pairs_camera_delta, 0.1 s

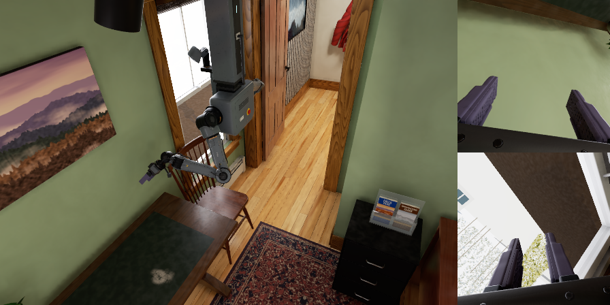R -132 -251 2651, -75 34 56, 36 93 -8, 33. L -524 174 1799, -70 70 15, -13 9 -99, 94. Base. Camera 2287, -8 -80 -60

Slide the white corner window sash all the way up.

R: position x=-1 y=+47 z=+23 rotation rx=+8.4 ry=+0.4 rz=-2.8 | L: position x=+0 y=+0 z=+0 | base forward=+0 left=+0 turn_left=+0.0
